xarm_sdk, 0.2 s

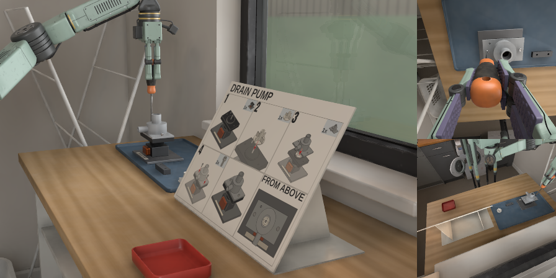R 778 90 251, 0 -1 -100, -27 -96 0, 31. Base. Camera -21 -1272 403, 58 78 -22, 80 -60 0
arm.set_servo_cartesian([778.2, 89.8, 251.2, 179.7, -0.3, -15.8])
arm.set_gripper_position(217)
base.move(0.0, 0.0, 0.0)

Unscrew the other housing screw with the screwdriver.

arm.set_servo_cartesian([778.4, 88.4, 251.2, 180.2, -0.3, -45.8])
arm.set_gripper_position(2)
base.move(-0.1, 0.0, 0.0)
